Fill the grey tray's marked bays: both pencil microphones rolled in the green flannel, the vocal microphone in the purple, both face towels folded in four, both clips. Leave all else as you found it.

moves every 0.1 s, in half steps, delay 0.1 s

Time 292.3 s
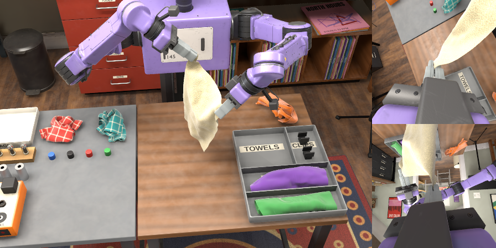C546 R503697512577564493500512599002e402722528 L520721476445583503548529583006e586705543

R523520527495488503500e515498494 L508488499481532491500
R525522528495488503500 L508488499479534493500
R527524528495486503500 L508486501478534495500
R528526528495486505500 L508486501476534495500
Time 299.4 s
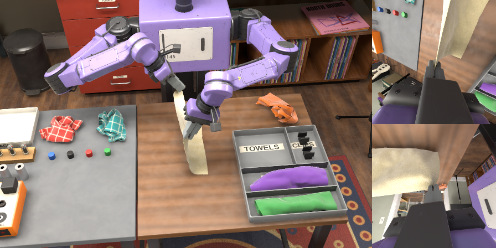C546 R490746532556583505474513596002e386740537 L495746477458591497590542510006e575719534

R452536494503504510500 L451534491
R452536494503504510500 L451534491
R454534494503502510500 L452534494
R454532494501502510500 L453534492
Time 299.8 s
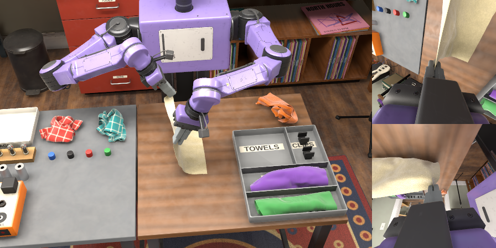C546 R483751531552585504475511596002e380742543 L488751476458591497590542510006e569721533

R454532494501502510500 L455532492
R456530494501502510500e471502536 L455530492
R454532494500502512500e480510532 L455530492
R454530494500502512500e477516533 L453530492
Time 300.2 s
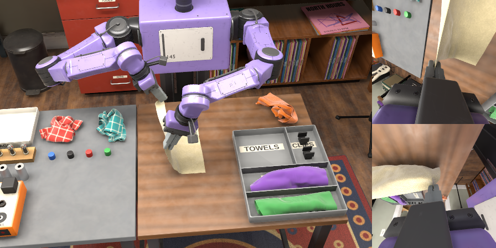C546 R474757531547588504476509597002e375741549 L479757475458591497590542510006e563723531

R452532494500502512500e479516536 L453532492
R452532494500502512500e477516537 L451532491
R452530494500500512500e481514536 L451530491
R454528494500500512500e481514534 L453528492
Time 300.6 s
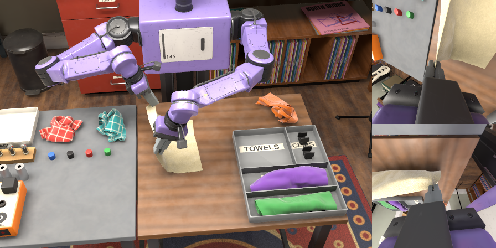C546 R466762530541591503476507597002e373745554 L471762475458591497590542510006e555725531

R460526495500502512500e484508530 L459526490
R469522494501502510500e487502524 L463524493
R478516495501502508500e487496520 L473518492
R486512496501500506500 L481512493
